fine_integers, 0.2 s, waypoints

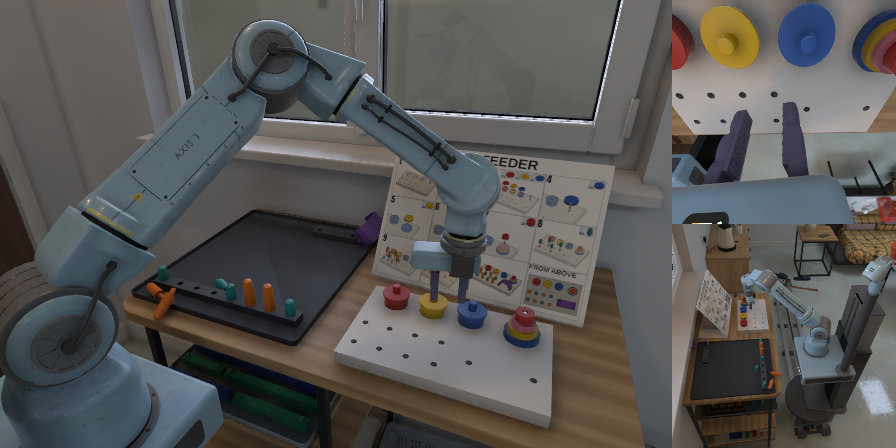R 459 -394 107, 0 -1 -100, 20 -98 1, 32. Base. Camera -156 -474 532, 81 39 -44, 42 -91 -3
45927,-39371,10706,31192,3198,-9,3225,0,0,0

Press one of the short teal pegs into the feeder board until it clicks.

44968,-34062,10783,29465,10811,-34,3225,-1,-7,0
